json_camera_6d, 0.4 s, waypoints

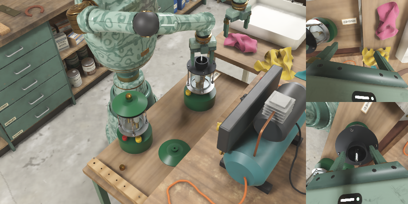R 220 -183 1483, 7 68 73, 99 -11 2, 72. L 390 -338 1545, 7 70 72, 86 -41 31, 110. Base. Camera 1209, -6 -69 -72
{"right": {"position": [0.220, -0.183, 1.483], "rotation": [-0.095, -0.722, 0.686, 0.993, -0.114, 0.018], "gripper": 0.072}, "left": {"position": [0.390, -0.338, 1.545], "rotation": [-0.508, -0.593, 0.624, 0.859, -0.405, 0.314], "gripper": 0.110}, "base": [0.000, 0.000, 0.000]}

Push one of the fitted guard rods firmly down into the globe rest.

{"right": {"position": [0.213, -0.211, 1.508], "rotation": [-0.095, -0.720, 0.687, 0.993, -0.113, 0.019], "gripper": 0.072}, "left": {"position": [0.390, -0.338, 1.545], "rotation": [-0.508, -0.594, 0.624, 0.859, -0.405, 0.314], "gripper": 0.110}, "base": [0.000, 0.000, 0.000]}
